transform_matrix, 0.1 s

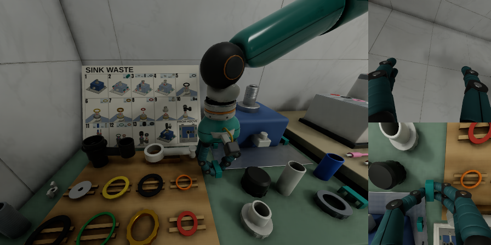R 347 -218 32, -6 -7 -100, 36 93 -9, 9, tips 0 -14 145, 12 12 146, -12 13 147. L 357 34 901, 91 40 -10, 0 -23 -97, 126, tips 0 75 145, 12 -74 147, -12 -74 147. Base. Head -27 29. Camera 186 -42 282, 78 -40 -48, -46 -89 0
right matrix: -0.929 0.365 -0.056 0.347 0.368 0.927 -0.069 -0.218 0.027 -0.085 -0.996 0.032; gripper: 0.009; thumb: 0.000 -0.014 0.145; index: 0.012 0.012 0.146; middle: -0.012 0.013 0.147
left matrix: 0.409 -0.004 0.913 0.357 -0.889 -0.225 0.398 0.034 0.204 -0.974 -0.095 0.901; gripper: 0.126; thumb: 0.000 0.075 0.145; index: 0.012 -0.074 0.147; middle: -0.012 -0.074 0.147
base: 0.000 0.000 0.000
head: -0.474 0.498

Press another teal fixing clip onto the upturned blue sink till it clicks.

right matrix: -0.930 0.365 -0.046 0.347 0.368 0.927 -0.069 -0.218 0.017 -0.081 -0.997 0.026; gripper: 0.000; thumb: 0.000 -0.004 0.141; index: 0.012 0.003 0.143; middle: -0.012 0.005 0.143
